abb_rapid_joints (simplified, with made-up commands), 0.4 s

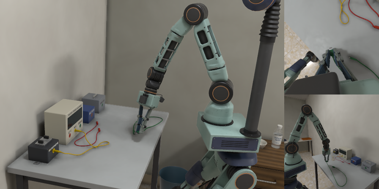R joints 18 20 -8 136 51 27 -120, 386 -76 76, 22 24 -95, 73 -68 0, 15. Torso joints 344. Base. Camera 451 1368 727, -4 -95 -31, -100 3 6
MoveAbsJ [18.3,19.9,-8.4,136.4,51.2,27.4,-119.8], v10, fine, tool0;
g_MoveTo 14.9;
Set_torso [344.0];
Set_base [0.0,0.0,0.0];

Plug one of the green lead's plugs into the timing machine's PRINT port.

MoveAbsJ [8.7,24.2,-13.8,125.6,50.7,24.6,-88.9], v300, fine, tool0;
g_MoveTo 8.3;
